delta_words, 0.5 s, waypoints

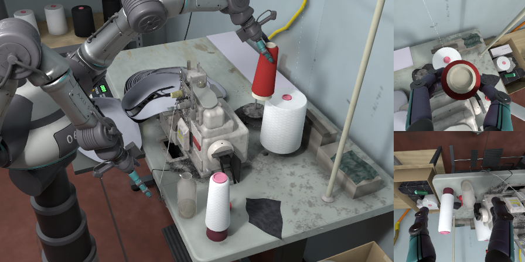R -124 681 700, 41 89 18, -41 0 91, 83, tips 0 -50 96, 8 49 97, -8 49 97. L 187 523 997, 59 81 -2, -4 0 -100, 39, tips 0 27 96, 8 -23 97, -8 -25 96. Camera 883, 0 61 79, 100 0 0

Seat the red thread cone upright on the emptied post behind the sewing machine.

R right 0 L left 1 down 19 away 162 ccw 23 close 15t500477494i500517496m500518496
